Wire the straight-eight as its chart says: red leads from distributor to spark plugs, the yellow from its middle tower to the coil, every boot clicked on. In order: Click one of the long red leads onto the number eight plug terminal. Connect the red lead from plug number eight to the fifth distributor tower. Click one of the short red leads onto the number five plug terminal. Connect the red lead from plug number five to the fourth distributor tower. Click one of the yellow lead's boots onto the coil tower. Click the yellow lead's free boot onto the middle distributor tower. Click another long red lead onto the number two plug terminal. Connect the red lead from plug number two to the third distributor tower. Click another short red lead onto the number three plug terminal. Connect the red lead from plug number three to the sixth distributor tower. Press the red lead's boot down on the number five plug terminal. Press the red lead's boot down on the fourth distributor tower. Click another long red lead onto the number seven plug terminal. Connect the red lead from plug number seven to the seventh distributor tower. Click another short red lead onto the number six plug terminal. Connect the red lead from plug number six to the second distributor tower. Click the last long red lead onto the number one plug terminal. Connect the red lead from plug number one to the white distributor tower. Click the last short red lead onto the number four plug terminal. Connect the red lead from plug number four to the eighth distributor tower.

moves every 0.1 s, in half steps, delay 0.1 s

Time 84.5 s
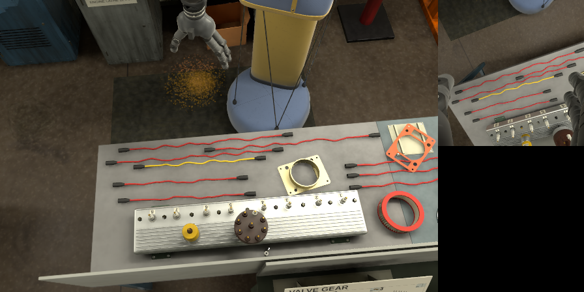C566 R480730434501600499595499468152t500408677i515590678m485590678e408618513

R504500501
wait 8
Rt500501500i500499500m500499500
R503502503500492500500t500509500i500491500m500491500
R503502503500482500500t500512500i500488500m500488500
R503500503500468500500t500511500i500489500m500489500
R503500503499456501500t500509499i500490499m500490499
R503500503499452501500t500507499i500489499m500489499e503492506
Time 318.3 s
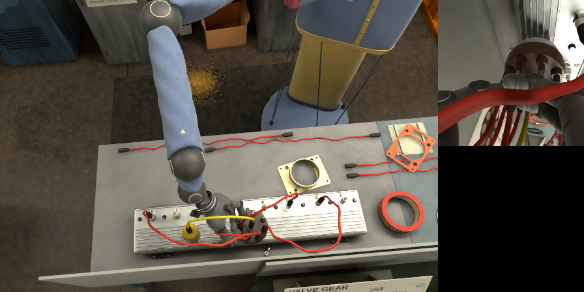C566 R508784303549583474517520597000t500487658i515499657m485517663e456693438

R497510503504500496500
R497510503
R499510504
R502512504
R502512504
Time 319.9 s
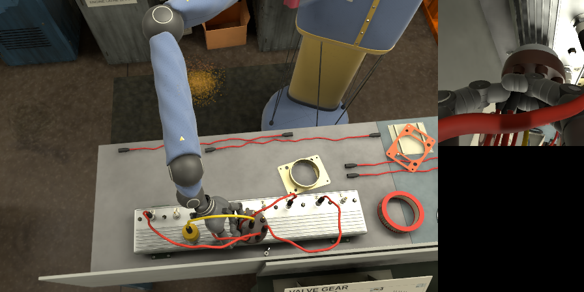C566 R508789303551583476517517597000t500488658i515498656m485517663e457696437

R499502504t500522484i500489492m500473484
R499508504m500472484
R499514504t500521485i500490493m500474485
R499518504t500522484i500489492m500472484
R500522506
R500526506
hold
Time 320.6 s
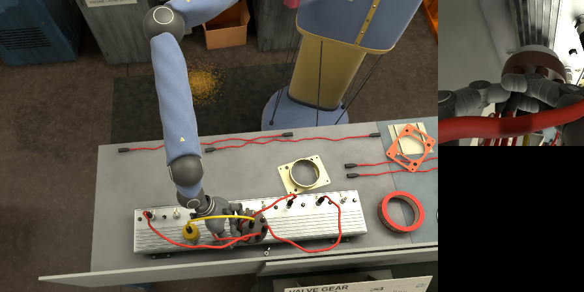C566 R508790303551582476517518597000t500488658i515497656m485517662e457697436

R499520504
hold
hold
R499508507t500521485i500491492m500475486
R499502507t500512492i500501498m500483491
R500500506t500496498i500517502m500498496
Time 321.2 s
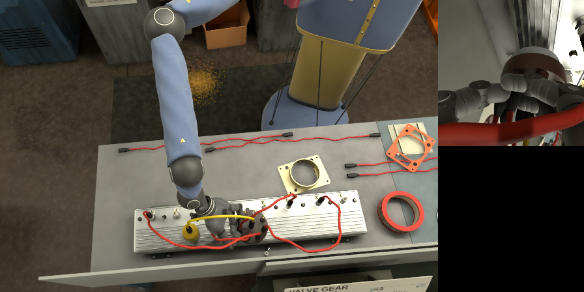C566 R508792303551582476517517597000t500488658i515497656m485517662e458698436

R500498506t500487501i500525504m500506498
R500494506t500486502m500507498
R497490506t500488502i500519504m500507499
R492486509t500496501i500512502m500503500
R485482510i500506501
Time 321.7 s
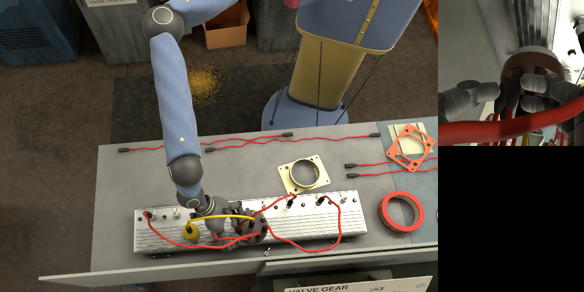C566 R507790303551583476517517597027t500474659i515523660m485525660e457697437

R481476512t500501500i500501500m500499500
R478468515i500498500
R478454515
R478440512500500500500t500501500i500498500
R478434515501500501500
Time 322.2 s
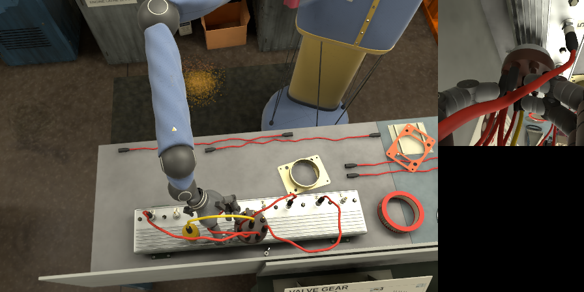C566 R502781306551583476518518597027t500475659i515525660m485524660e454692440

R475436521502500504500
R468436536505498513500
R460438551509498520500t500498500
R451442566512502525500
R439454580512506525500t500495500
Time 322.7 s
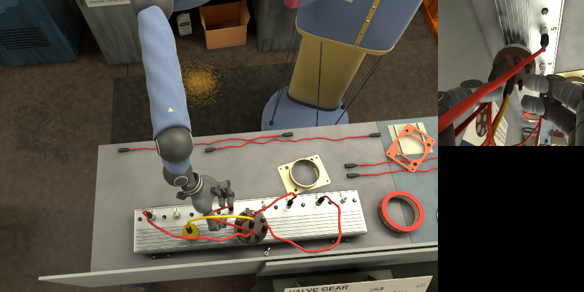C566 R497771317544588481516513598023t500479658i515524660m485524660e451683446

R433464585510516518500e488460530
R430476588506526508500t500493501
R426488593500536497500t500492501
R423500596495544490500
R422508597490546488500t500494501
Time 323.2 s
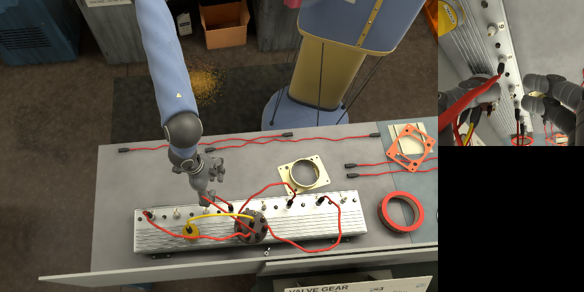C566 R489776338527596496524497597026t500476658i515524660m485524660e448675453

R503492491494496497500t500495501e527506454 B500500500
hold
Rt500499501
Rt500501500
Rt500502500
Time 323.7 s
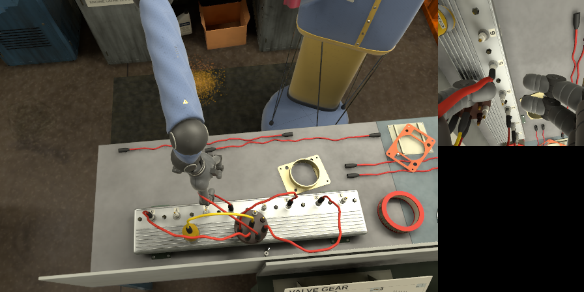C566 R488776340524597503519492598030t500471659i515524660m485524660e452672448

R490492502t500502500
R493494502t500502500
Rt500502500
R492494506
Rt500501500
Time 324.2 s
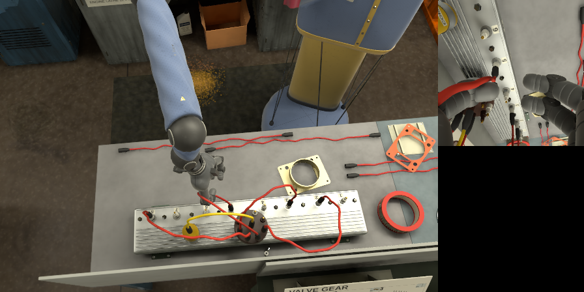C566 R490776338526597499521495598027t500474659i515524660m485524660e451674450

hold
hold
hold
R492494506490500496500e500500500
R492494506486490498500t500500499
R493492507483484498500
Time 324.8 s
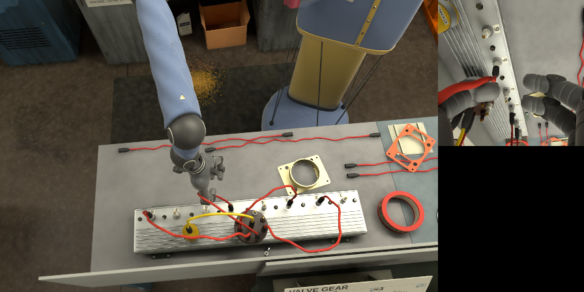C566 R489776339526596498518498598026t500475659i515524660m485524660e450674451

R495496509480478498500
R495496509479476496500
R497500506480474498500
R499500504482472502500
R502500504482472502500
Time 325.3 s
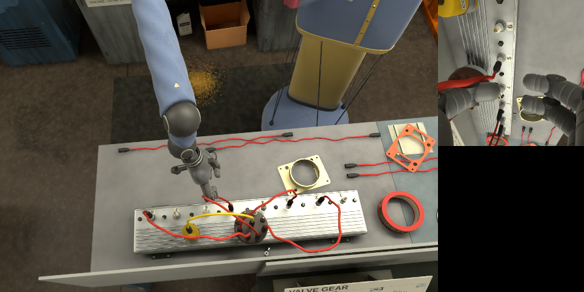C566 R489776340528595489493513599026t500475658i515524660m485524660e446673458

R502500504482472502500
R499500507483472503500
R499500507485472505500
R500500506483472503500t500500501e504498493
R500498506482472505500
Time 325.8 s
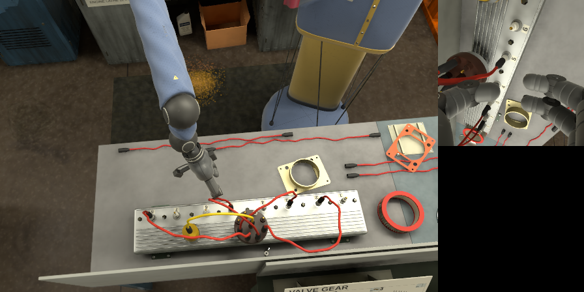C566 R489776340528594482466527590026t500475658i515524660m485524660e443673463

R500498506483472506500
R500500506486476503500
R499500504489482503500
R497500503493490502500
hold
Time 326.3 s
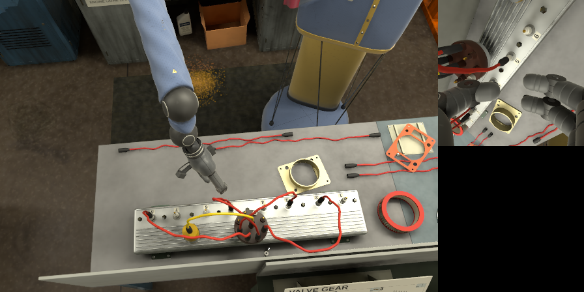C566 R490776340529593476446536576026t500475659i515524660m485524660e441672468

hold
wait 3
R497500506
hold
hold
R500498503
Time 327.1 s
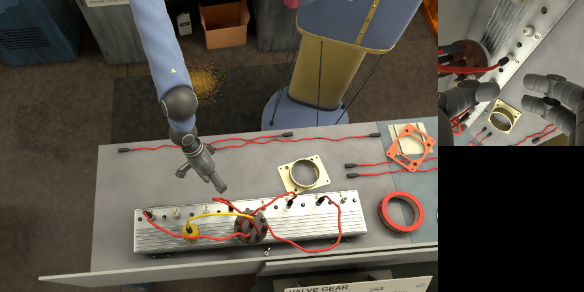C566 R489776340529593476446537576026t500475659i515524660m485524660e440673469

hold
R499500504
R500502508499506499500
R502506516496516496500
R504508525490526490500
R504512531487536485500
R504516537485542481500
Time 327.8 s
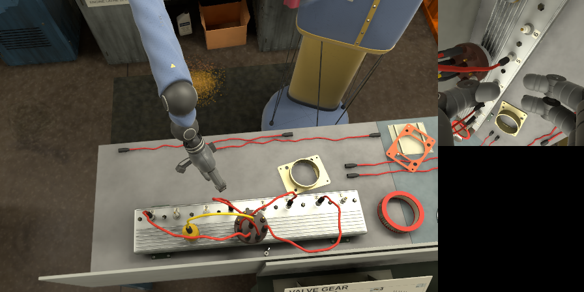C566 R490777343529591469456541580026t500475659i515524660m485524660e437676476

R507518537484544476500
R508518538484544474500
R508518538482542472500e479554574
R508518538482540469500e484548573
R507518539483540465500e488556571
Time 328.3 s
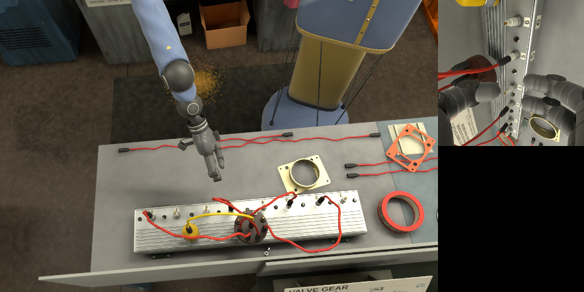C566 R492781351529578445501557582026t500475659i515524660m485524660e428691501

R507518534482536464500e491556565
R507522531483534462500e495554558
R506524520483534459500e497544541
R504528507482530458500
R504530496482528458500
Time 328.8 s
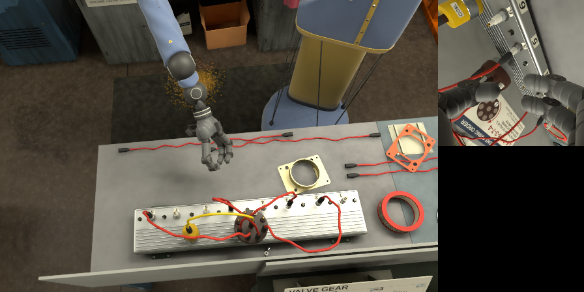C566 R494786359529558424549559564026t500475659i515524660m485524660e426704521

R504534490482526455500
R502536486480524454500
R502536486480522454500
R504534487482518452500e509558456
R505534486482516452500
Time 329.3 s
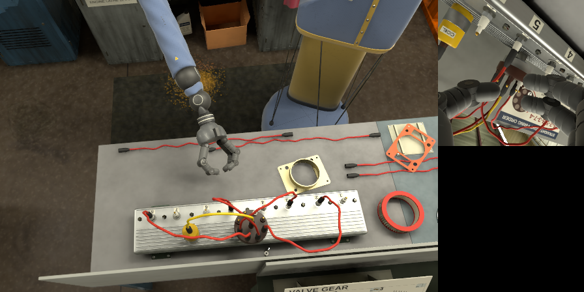C566 R495794355528533410583539540026t500475659i515524660m485524660e426717523

R505536486480514451500
R505536483480512451500
R508532471483508459500
R511528456486504468500
R517526439491502480500e527558416
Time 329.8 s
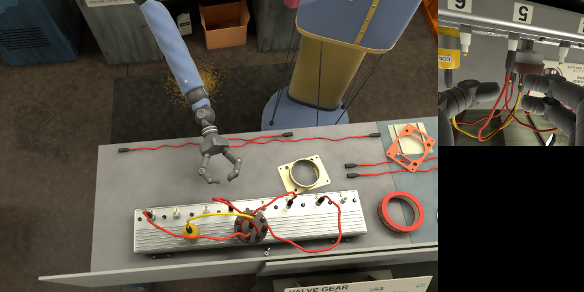C566 R497802349526507404597504526026t500475659i515524660m485524660e430735512

R521520432496502493500e527542413
R517510444e521526432
R510506466
R502502486
hold
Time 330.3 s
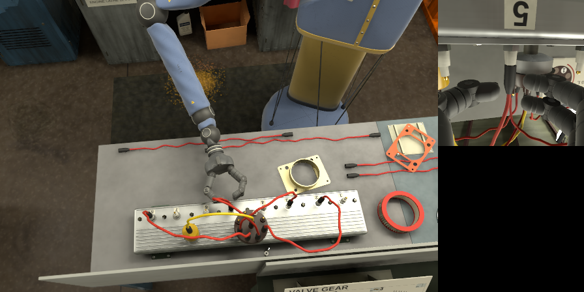C566 R500806333525500403597496525026t500475659i515524660m485524660e435744497

hold
hold
hold
R500500500
hold
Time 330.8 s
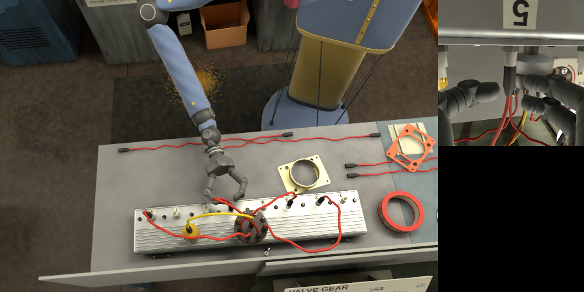C566 R501806333525501403597497525026t500475659i515524660m485524660e435744496

R500500503
hold
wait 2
R500500494
R502500486
R505500480
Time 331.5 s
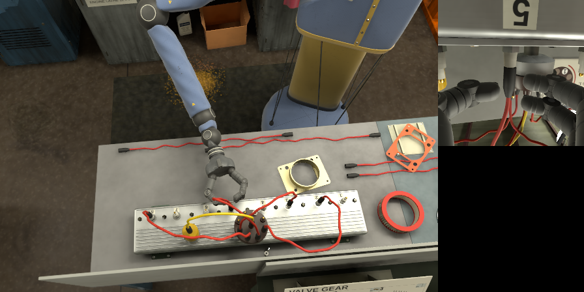C566 R501807332525501403597497525026t500475659i515524660m485524660e435744495

R504500479
R504498482499500499500
R504498484
hold
hold
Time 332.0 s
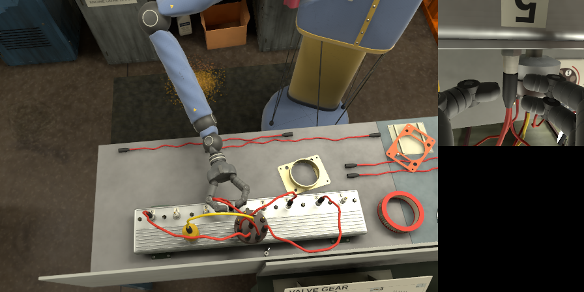C566 R502807326525500403597496525026t500475659i515524660m485524660e437746491

hold
hold
Rt500504500i500496500m500496501
R499500501t500505500i500495500m500495501
Ri500495500m500495500
Rt500504500i500495500m500494500
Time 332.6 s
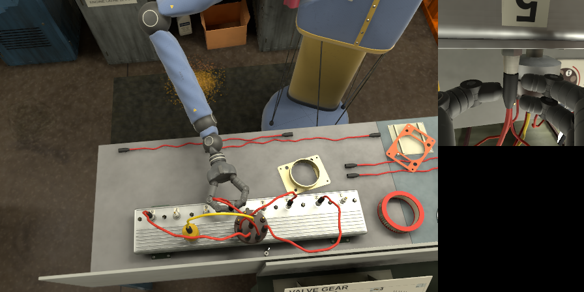C566 R502806326525500403597496525019t500479659i515520660m485521661e437746491

Rt500498500i500495500m500494500
Ri500495500m500495500
Ri500500499m500494499
Ri500501499m500494499
Rt500501499i500499499m500499499
